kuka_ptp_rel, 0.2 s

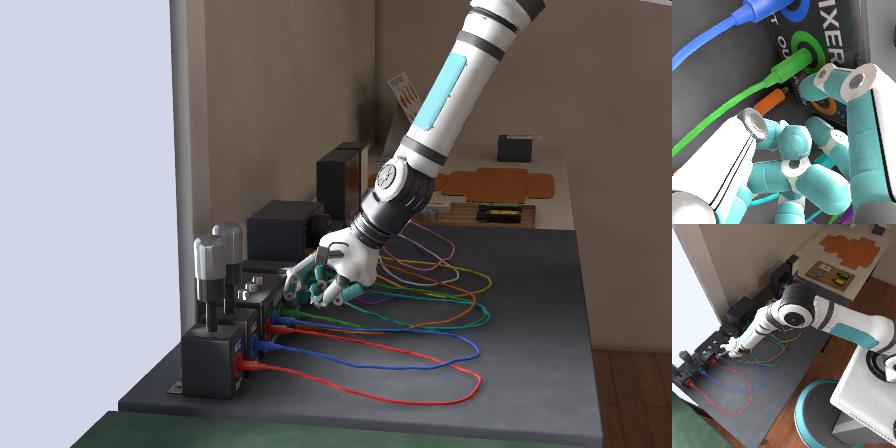R joints -20 68 84 70 -15 22, 744 186 37, 59 -4 -81, 19 -96 19, 24, tips 0 15 124, 32 -11 145, 15 22 147, 16 -12 102, 22 8 79. Torso joints 813. Base. Camera 406 1730 519, 18 -96 -21, -98 -19 0

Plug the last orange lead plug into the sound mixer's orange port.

PTP_REL {A1 0.68, A2 -1.03, A3 0.46, A4 14.86, A5 3.28, A6 -16.34}
GRIP(34.5)
SET_index({index_x -5.5, index_y 2.7, index_z 1.4})
